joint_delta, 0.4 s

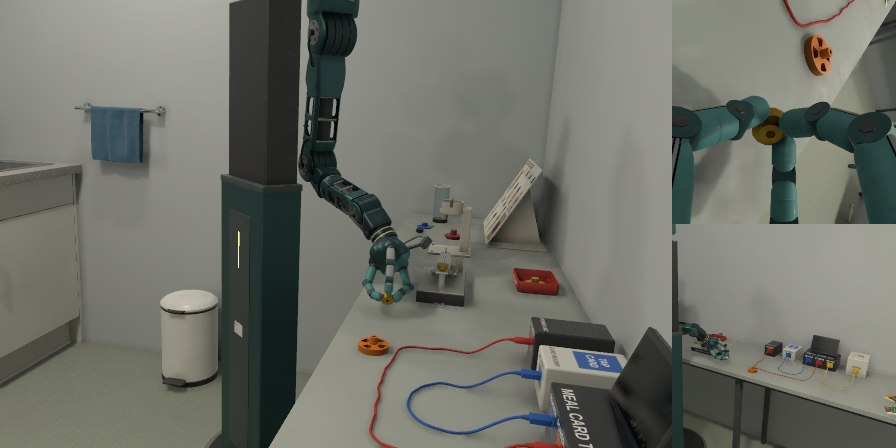R joints 94 -15 95 17 -34 64, -3 -377 55, -55 -68 -48, -82 33 47, 15, tips 0 -21 152, 5 3 146, -18 11 152. Torso joints 782. Base. Camera -788 -1301 453, 56 80 -21, 83 -56 4

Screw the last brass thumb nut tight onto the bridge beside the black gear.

R490524356530703407485t500512495i499498499m514488492 B500500500
